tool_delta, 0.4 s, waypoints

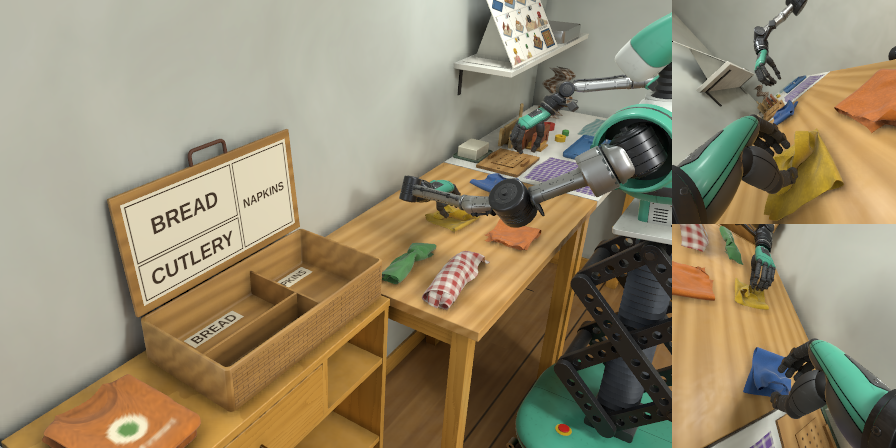R 629 767 1993, -2 100 1, -99 -2 -16, 31, tips 15 24 124, 21 69 126, 4 70 125, -12 70 121, -27 72 109. L 345 868 1752, 33 88 34, -62 47 -62, 30, tips 15 -24 125, 21 -69 125, 4 -69 125, -13 -70 122, -28 -72 109. Base. Camera 1712, 0 46 89, 100 0 0

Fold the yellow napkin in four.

R500500500500500500499t500500500i500500500m500500500l500500500 L501480471458500500501t500500500i500500500m500499500r500500500l500500500 B500500500
